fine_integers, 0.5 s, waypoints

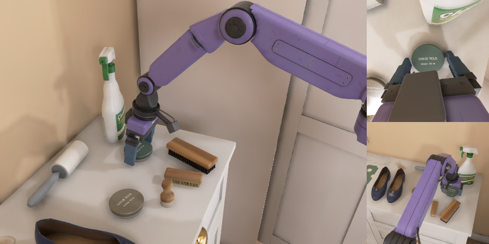R 643 -112 19, 20 0 -98, 0 -100 0, 94. Camera 271 548 604, 29 -78 -55, -93 -36 2
64339,-11203,1880,31219,3,3140,9390

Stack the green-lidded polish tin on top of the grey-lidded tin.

64435,-11226,1880,31219,7,3143,6748
